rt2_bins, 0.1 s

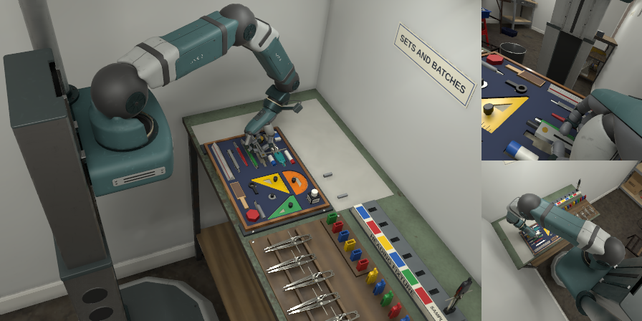R 467 149 852, -1 -35 -94, -100 1 0, 4, tips 18 33 106, 18 59 108, 7 45 63. Base. Camera -33 -840 1893, 29 66 -70, 93 -38 3

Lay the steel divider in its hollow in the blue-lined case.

0 128 128 127 128 128 128 255 128 128 128 128 128 128 128 128 128 128 128 128
